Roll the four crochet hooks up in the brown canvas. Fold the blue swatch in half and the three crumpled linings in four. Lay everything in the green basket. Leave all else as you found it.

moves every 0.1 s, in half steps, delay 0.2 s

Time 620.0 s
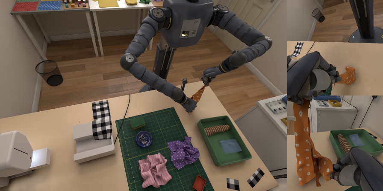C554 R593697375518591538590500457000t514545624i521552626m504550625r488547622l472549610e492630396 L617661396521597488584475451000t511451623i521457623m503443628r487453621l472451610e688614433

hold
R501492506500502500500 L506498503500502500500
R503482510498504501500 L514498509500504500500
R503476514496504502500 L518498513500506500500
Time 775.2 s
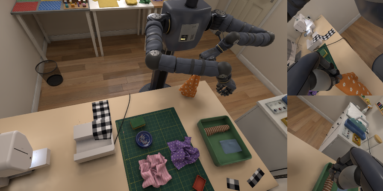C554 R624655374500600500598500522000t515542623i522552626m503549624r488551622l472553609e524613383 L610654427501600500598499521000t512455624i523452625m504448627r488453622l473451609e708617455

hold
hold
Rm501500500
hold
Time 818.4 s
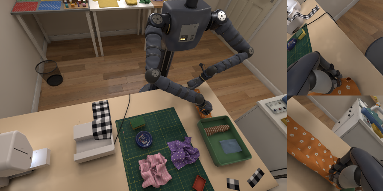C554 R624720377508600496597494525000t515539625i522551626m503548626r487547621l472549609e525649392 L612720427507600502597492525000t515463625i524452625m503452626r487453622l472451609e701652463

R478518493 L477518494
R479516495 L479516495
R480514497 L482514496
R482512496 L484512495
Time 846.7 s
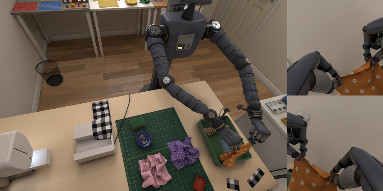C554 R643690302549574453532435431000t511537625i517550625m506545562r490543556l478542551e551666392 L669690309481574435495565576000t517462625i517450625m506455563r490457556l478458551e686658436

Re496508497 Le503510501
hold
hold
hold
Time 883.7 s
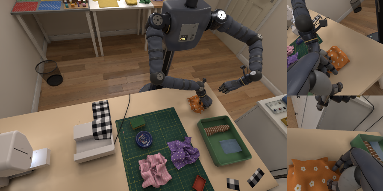C554 R637728396505599509586500450012t515526624i515562625m507544574r490540566l479539560e536660398 L668702413499600508600500508010t515471625i515435625m506456574r490460566l478461559e714635479

Rt500506500i500496500
Rt500506499i500496500
R499506498t500506499i500495500
R499504498t500506500i501495500
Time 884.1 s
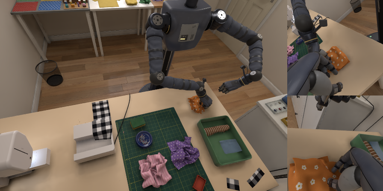C554 R637728396505599509586500450005t515530625i516557625m507544574r490540566l479539560e535660398 L668702413499600508600500508010t515471625i515435625m506456574r490460566l478461559e714635479

Ri501495500
R499506498t500505500i501495499
Rt500507500i501495499
Rt500506499i501495498
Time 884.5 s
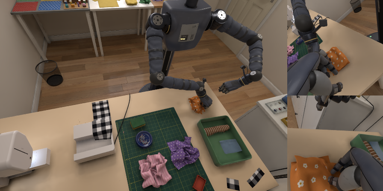C554 R638728396505599509586500450000t515534625i517552626m507544574r490540566l479539560e535660398 L668702413499600509600500508010t515471625i515435625m506456574r490460566l478461559e714635479

Rt500506498
R499506498t500512496i501490496m500500497r500500497l500500498
Rt501515495i502487495l501500497
Rm500500497r500500497
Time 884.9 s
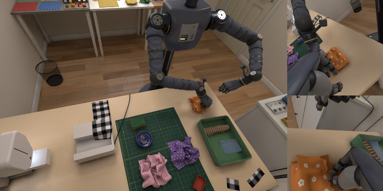C554 R638728396505599509586500450000t515536625i517551625m507544574r490540565l478539559e535660398 L668702413499600508600500508010t515471625i515435625m506456574r490460566l478461559e714635479

R497506499m500500497r500500497l501501497
Rm500500497r500500497
R498508501m500500497l500500498
Rm500500497r500500497l500500498
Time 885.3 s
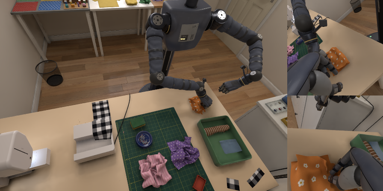C554 R638728396506599509586500450000t516536625i518550625m507544569r490540561l479540555e535660398 L668702412499600509600500508010t515471625i515435625m506456574r490460566l478461559e714635479

Rm500500497l500500498
Rm500500497r500501497l500501498
R498506501m500500497l500501498
hold
Rm500501498r499501499l500501499
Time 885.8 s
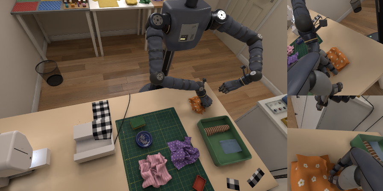C554 R638728396506599509586500450000t516536625i518550625m507544565r490541558l479540553e535660398 L668702413499600508600500508010t515471625i515435625m506456574r490460566l478461559e714635479

Rl500501499
hold
Rr500501499
R498508501
Rr500501499
hold
R498506501
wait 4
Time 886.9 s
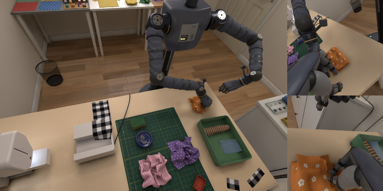C554 R637728396506599509586500450000t516536625i518550625m507545563r490543556l478542551e535660398 L668702413499600508600500508010t515471625i515435625m506456574r490460566l478461559e714635479

hold
hold
R498508501
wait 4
Rt501521492i502482492
Rt502525490i503477489
Rt502526490
R497504499i504477489
R496500500
R496496500
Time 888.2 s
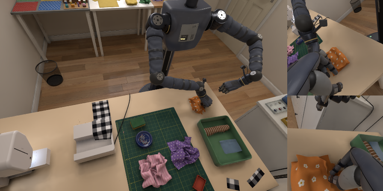C554 R638728396506599509586500450000t515536625i517550625m507545563r490543556l478542551e535660398 L668702413499600509600500508010t515471625i515435625m506456574r490460566l478461559e714635479

R494488501t503527489i505477488
R494480501
R494478501
R494476501
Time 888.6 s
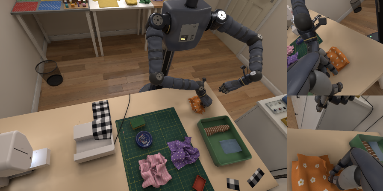C554 R636726396505599509586500449000t515536625i517550625m507545563r490543556l478542551e534660398 L668702412499600509600500508010t515471625i515435625m506456574r490460566l478461559e714635479

R494476501t503527489
R494480501
R496484500
R496488502
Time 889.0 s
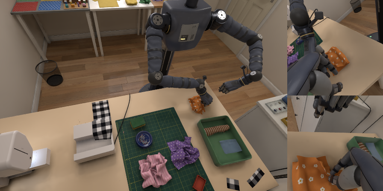C554 R635721396506599509586500449000t515536625i517550625m507545563r490543556l478542551e532658397 L668702412499600509600500508010t515471625i515435625m506456574r490460566l478461559e714635479

R498490501
hold
hold
hold
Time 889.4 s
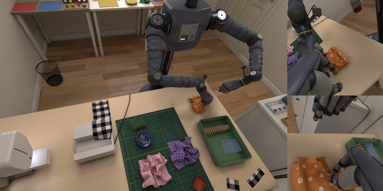C554 R635719396505599509586500449000t515536625i517550625m507545563r490543556l478542551e531657396 L668702412499600509600500508010t515471625i515435625m506456574r490460566l478461559e714635479

hold
hold
hold
hold
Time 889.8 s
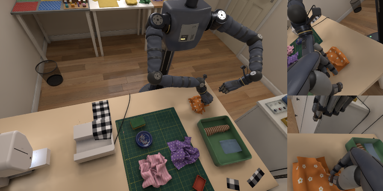C554 R635719396505599509586500449000t515536625i517550625m507545563r490543556l478542551e531657396 L668702412499600509600500508010t515471625i515435625m506456574r490460566l478461559e714635479

R496500500502502499500 L497500499499502498500t500502500i499499500
R494500501504504498500 L492500497497504499500t500506500i499494500
R492498502504506495500 L483502493496504500500i500495500
R488498504504508495500 L479504491496506500500i500496500
R484498504506512495500 L474506489496510500500
R483498502508514494500 L471506488494512501500
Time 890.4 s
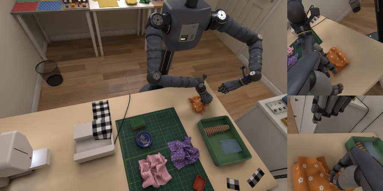C554 R634719397508599511585499447000t515536625i517550625m507545563r490543556l478542551e529658397 L666702411500600506600500506017t515476625i515431625m506456574r490460566l478461559e714636478

R484498504507514492500 L471508488494510501500
R482498505507514492500 L471510488494510501500
R482496505509514491500 L472512490493512499500
R482496505509514491500e472508508 L472512490493512499500
